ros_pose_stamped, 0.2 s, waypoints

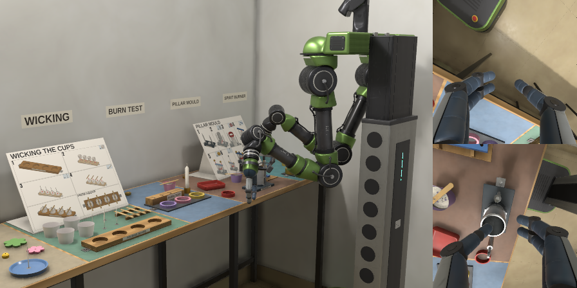R 399 150 914, -5 -1 -100, -94 -35 5, 41, tips 0 -30 145, 12 28 147, -12 28 146. L 193 485 871, 0 0 -100, -54 84 0, 33, tips 0 25 146, 12 -25 147, -12 -24 147. Base. Camera -991 1893 1426, 68 -71 -19, -72 -70 0
right_pose: {position: {x: 0.3992, y: 0.1498, z: 0.9143}, orientation: {x: 0.820, y: -0.572, z: -0.019, w: 0.019}}
right_gripper: {position: 0.0412}
right_thumb: {thumb_x: 0.0000, thumb_y: -0.0302, thumb_z: 0.1454}
right_index: {index_x: 0.0115, index_y: 0.0281, index_z: 0.1466}
right_middle: {middle_x: -0.0115, middle_y: 0.0282, middle_z: 0.1463}
left_pose: {position: {x: 0.1926, y: 0.4853, z: 0.8706}, orientation: {x: -0.283, y: 0.959, z: -0.002, w: 0.002}}
left_gripper: {position: 0.0328}
left_thumb: {thumb_x: 0.0000, thumb_y: 0.0254, thumb_z: 0.1456}
left_index: {index_x: 0.0115, index_y: -0.0247, index_z: 0.1469}
left_middle: {middle_x: -0.0115, middle_y: -0.0243, middle_z: 0.1466}
base: {forward: 0.0000, left: 0.0000, turn_left: 0.000}

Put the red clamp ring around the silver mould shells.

right_pose: {position: {x: 0.4003, y: 0.1592, z: 0.9696}, orientation: {x: 0.825, y: -0.564, z: -0.019, w: 0.020}}
right_gripper: {position: 0.0680}
right_thumb: {thumb_x: 0.0000, thumb_y: -0.0432, thumb_z: 0.1452}
right_index: {index_x: 0.0115, index_y: 0.0423, index_z: 0.1463}
right_middle: {middle_x: -0.0115, middle_y: 0.0416, middle_z: 0.1461}
left_pose: {position: {x: 0.1926, y: 0.4854, z: 0.8705}, orientation: {x: -0.283, y: 0.959, z: -0.002, w: 0.002}}
left_gripper: {position: 0.0326}
left_thumb: {thumb_x: 0.0000, thumb_y: 0.0255, thumb_z: 0.1453}
left_index: {index_x: 0.0115, index_y: -0.0250, index_z: 0.1467}
left_middle: {middle_x: -0.0115, middle_y: -0.0247, middle_z: 0.1467}
